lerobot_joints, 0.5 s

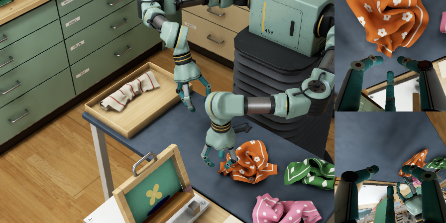R joints 92 33 -84 102 -109 86 134, 520 -51 140, 11 40 -91, -3 92 40, 60, tips 0 -38 147, 33 19 147, -33 19 147. L joints 86 19 -81 64 -136 117 96, 617 136 65, 0 0 -100, 0 100 0, 37, tips 0 27 147, 23 -13 147, -23 -13 147. Torso joints 301. Base. Camera 1555 852 1324, -53 -53 -66, -68 73 -5
{"right_j1.pos": 92.5, "right_j2.pos": 33.3, "right_j3.pos": -83.8, "right_j4.pos": 102.0, "right_j5.pos": -109.3, "right_j6.pos": 86.0, "right_j7.pos": 133.6, "right_grip.pos": 42, "right_thumb_x.pos": 0.0, "right_thumb_y.pos": -38.0, "right_thumb_z.pos": 147.0, "right_index_x.pos": 32.9, "right_index_y.pos": 18.9, "right_index_z.pos": 147.1, "right_middle_x.pos": -32.9, "right_middle_y.pos": 18.9, "right_middle_z.pos": 147.0, "left_j1.pos": 85.9, "left_j2.pos": 19.3, "left_j3.pos": -81.2, "left_j4.pos": 64.4, "left_j5.pos": -135.7, "left_j6.pos": 116.5, "left_j7.pos": 95.5, "left_grip.pos": 26, "left_thumb_x.pos": 0.0, "left_thumb_y.pos": 27.0, "left_thumb_z.pos": 146.7, "left_index_x.pos": 23.0, "left_index_y.pos": -13.1, "left_index_z.pos": 146.8, "left_middle_x.pos": -23.2, "left_middle_y.pos": -13.3, "left_middle_z.pos": 146.7, "t1.pos": 300.7, "forward.pos": 0.0, "left.pos": 0.0, "turn_left.pos": 0.0}

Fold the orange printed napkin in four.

{"right_j1.pos": 92.5, "right_j2.pos": 33.3, "right_j3.pos": -83.8, "right_j4.pos": 102.0, "right_j5.pos": -109.3, "right_j6.pos": 86.0, "right_j7.pos": 133.6, "right_grip.pos": 42, "right_thumb_x.pos": 0.0, "right_thumb_y.pos": -38.0, "right_thumb_z.pos": 147.1, "right_index_x.pos": 32.8, "right_index_y.pos": 18.8, "right_index_z.pos": 147.2, "right_middle_x.pos": -32.8, "right_middle_y.pos": 18.7, "right_middle_z.pos": 147.1, "left_j1.pos": 82.8, "left_j2.pos": 19.7, "left_j3.pos": -80.8, "left_j4.pos": 65.1, "left_j5.pos": -136.5, "left_j6.pos": 113.8, "left_j7.pos": 97.1, "left_grip.pos": 27, "left_thumb_x.pos": 0.0, "left_thumb_y.pos": 26.6, "left_thumb_z.pos": 146.8, "left_index_x.pos": 23.3, "left_index_y.pos": -13.4, "left_index_z.pos": 146.9, "left_middle_x.pos": -23.7, "left_middle_y.pos": -13.3, "left_middle_z.pos": 147.1, "t1.pos": 300.7, "forward.pos": 0.2, "left.pos": 0.0, "turn_left.pos": 0.0}
